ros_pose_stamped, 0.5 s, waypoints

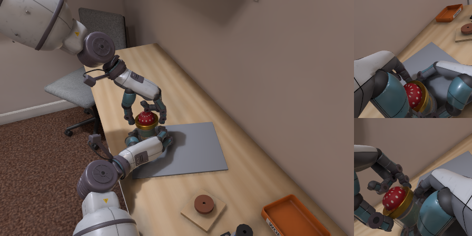R 709 459 35, 33 89 -31, 94 -35 1, 61, tips 22 17 153, 30 98 155, 6 98 154. L 710 464 88, 0 -2 -100, -91 41 0, 49, tips 21 -11 153, 21 -106 155, 9 -55 92. Camera 559 -123 570, 31 72 -63, 91 -42 -2
right_pose: {position: {x: 0.7091, y: 0.4594, z: 0.0351}, orientation: {x: -0.661, y: -0.465, z: -0.486, w: 0.332}}
right_gripper: {position: 0.0611}
right_thumb: {thumb_x: 0.0218, thumb_y: 0.0165, thumb_z: 0.1531}
right_index: {index_x: 0.0297, index_y: 0.0977, index_z: 0.1545}
right_middle: {middle_x: 0.0059, middle_y: 0.0983, middle_z: 0.1545}
left_pose: {position: {x: 0.7101, y: 0.4638, z: 0.0876}, orientation: {x: 0.545, y: -0.838, z: 0.006, w: 0.005}}
left_gripper: {position: 0.0489}
left_thumb: {thumb_x: 0.0215, thumb_y: -0.0109, thumb_z: 0.1532}
left_index: {index_x: 0.0211, index_y: -0.1056, index_z: 0.1547}
left_middle: {middle_x: 0.0089, middle_y: -0.0547, middle_z: 0.0924}

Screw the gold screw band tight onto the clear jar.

right_pose: {position: {x: 0.7097, y: 0.4596, z: 0.0330}, orientation: {x: -0.664, y: -0.466, z: -0.482, w: 0.331}}
right_gripper: {position: 0.0470}
right_thumb: {thumb_x: 0.0203, thumb_y: 0.0426, thumb_z: 0.1491}
right_index: {index_x: 0.0292, index_y: 0.0801, index_z: 0.1517}
right_middle: {middle_x: 0.0059, middle_y: 0.0877, middle_z: 0.1525}
left_pose: {position: {x: 0.7106, y: 0.4638, z: 0.0866}, orientation: {x: 0.462, y: -0.887, z: 0.005, w: 0.005}}
left_gripper: {position: 0.0308}
left_thumb: {thumb_x: 0.0224, thumb_y: -0.0277, thumb_z: 0.1522}
left_index: {index_x: 0.0229, index_y: -0.0899, index_z: 0.1537}
left_middle: {middle_x: 0.0089, middle_y: -0.0547, middle_z: 0.0894}
